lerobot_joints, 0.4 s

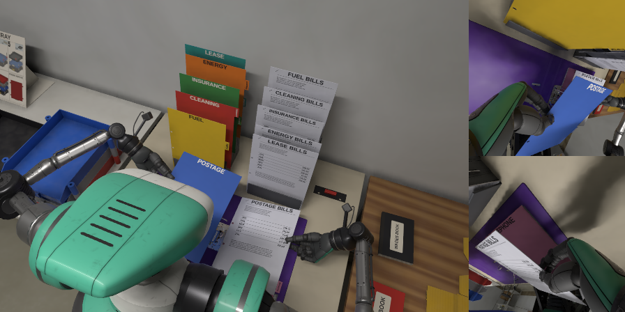R joints 12 62 -7 98 112 -94 88, 384 -260 87, -25 97 -4, -3 -5 -100, 0, tips 16 41 123, 25 51 124, 7 51 124, -10 43 56, -20 38 55. L joints 49 73 -41 113 124 -73 82, 404 148 195, -41 -91 -10, -37 7 93, 0, tips 15 -42 124, 18 -52 125, 6 -51 124, -10 -42 57, -20 -37 55. Torso joints 203. Base. Camera -153 -252 1137, 59 20 -78, 35 -94 2
{"right_j1.pos": 11.9, "right_j2.pos": 62.3, "right_j3.pos": -6.9, "right_j4.pos": 97.6, "right_j5.pos": 112.4, "right_j6.pos": -94.4, "right_j7.pos": 88.2, "right_grip.pos": 0, "right_thumb_x.pos": 15.7, "right_thumb_y.pos": 40.6, "right_thumb_z.pos": 123.3, "right_index_x.pos": 24.6, "right_index_y.pos": 51.4, "right_index_z.pos": 124.3, "right_middle_x.pos": 7.3, "right_middle_y.pos": 51.4, "right_middle_z.pos": 124.4, "right_ring_x.pos": -9.7, "right_ring_y.pos": 43.1, "right_ring_z.pos": 55.8, "right_little_x.pos": -19.7, "right_little_y.pos": 37.5, "right_little_z.pos": 54.8, "left_j1.pos": 48.5, "left_j2.pos": 72.6, "left_j3.pos": -40.8, "left_j4.pos": 112.8, "left_j5.pos": 123.7, "left_j6.pos": -73.4, "left_j7.pos": 82.1, "left_grip.pos": 0, "left_thumb_x.pos": 15.4, "left_thumb_y.pos": -41.8, "left_thumb_z.pos": 123.6, "left_index_x.pos": 18.3, "left_index_y.pos": -52.5, "left_index_z.pos": 125.3, "left_middle_x.pos": 6.2, "left_middle_y.pos": -51.0, "left_middle_z.pos": 124.1, "left_ring_x.pos": -10.1, "left_ring_y.pos": -41.6, "left_ring_z.pos": 57.0, "left_little_x.pos": -20.2, "left_little_y.pos": -37.3, "left_little_z.pos": 54.9, "t1.pos": 202.6, "forward.pos": 0.0, "left.pos": 0.0, "turn_left.pos": 0.0}

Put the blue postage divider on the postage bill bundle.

{"right_j1.pos": 12.2, "right_j2.pos": 61.2, "right_j3.pos": -8.9, "right_j4.pos": 97.1, "right_j5.pos": 109.8, "right_j6.pos": -93.3, "right_j7.pos": 87.9, "right_grip.pos": 0, "right_thumb_x.pos": 18.8, "right_thumb_y.pos": 68.6, "right_thumb_z.pos": 108.9, "right_index_x.pos": 20.4, "right_index_y.pos": 38.9, "right_index_z.pos": 118.2, "right_middle_x.pos": 5.1, "right_middle_y.pos": 37.1, "right_middle_z.pos": 116.7, "right_ring_x.pos": -9.8, "right_ring_y.pos": 43.2, "right_ring_z.pos": 55.4, "right_little_x.pos": -19.0, "right_little_y.pos": 37.6, "right_little_z.pos": 55.0, "left_j1.pos": 51.2, "left_j2.pos": 63.0, "left_j3.pos": -44.4, "left_j4.pos": 118.5, "left_j5.pos": 112.6, "left_j6.pos": -65.4, "left_j7.pos": 94.1, "left_grip.pos": 0, "left_thumb_x.pos": 19.3, "left_thumb_y.pos": -70.6, "left_thumb_z.pos": 109.1, "left_index_x.pos": 19.4, "left_index_y.pos": -37.5, "left_index_z.pos": 118.8, "left_middle_x.pos": 4.8, "left_middle_y.pos": -38.1, "left_middle_z.pos": 116.6, "left_ring_x.pos": -10.6, "left_ring_y.pos": -41.9, "left_ring_z.pos": 56.6, "left_little_x.pos": -19.3, "left_little_y.pos": -37.4, "left_little_z.pos": 55.3, "t1.pos": 202.6, "forward.pos": 0.0, "left.pos": -0.1, "turn_left.pos": 0.0}
